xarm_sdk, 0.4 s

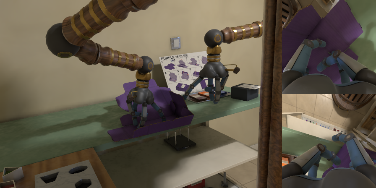R 493 -177 961, 0 0 -100, 42 91 0, 88, tips 0 34 122, 27 0 179, 1 142 160, -27 0 179. L 613 179 878, 2 21 -98, 6 98 21, 86, tips 0 -35 122, 28 0 179, -1 -141 160, -28 0 179. Base. Camera -370 563 1299, 89 -38 -25, -41 -91 -9
right.set_servo_cartesian([493.1, -176.9, 960.7, 179.8, 0.0, 155.1])
right.set_gripper_position(383)
right.move_thumb(0.0, 34.0, 121.7)
right.move_index(27.4, 0.0, 179.0)
right.move_middle(0.9, 141.7, 159.9)
right.move_ring(-27.4, 0.0, 179.0)
left.set_servo_cartesian([612.9, 179.4, 878.2, 167.7, 0.2, 176.5])
left.set_gripper_position(376)
left.move_thumb(0.0, -34.8, 121.8)
left.move_index(27.5, 0.0, 178.9)
left.move_middle(-0.7, -140.7, 160.0)
left.move_ring(-27.6, 0.0, 178.9)
base.move(0.0, 0.0, 0.0)

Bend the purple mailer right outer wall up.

right.set_servo_cartesian([481.5, -201.4, 962.4, 181.8, -0.2, 151.7])
right.set_gripper_position(351)
right.move_thumb(0.0, 33.5, 120.9)
right.move_index(27.1, 0.0, 178.6)
right.move_middle(-1.5, 134.9, 162.6)
right.move_ring(-27.1, 0.0, 178.6)
left.set_servo_cartesian([612.5, 181.8, 873.5, 164.6, 0.1, 176.6])
left.set_gripper_position(304)
left.move_thumb(0.0, -34.7, 121.8)
left.move_index(27.7, 0.0, 178.7)
left.move_middle(1.0, -131.0, 166.9)
left.move_ring(-27.7, 0.0, 178.7)
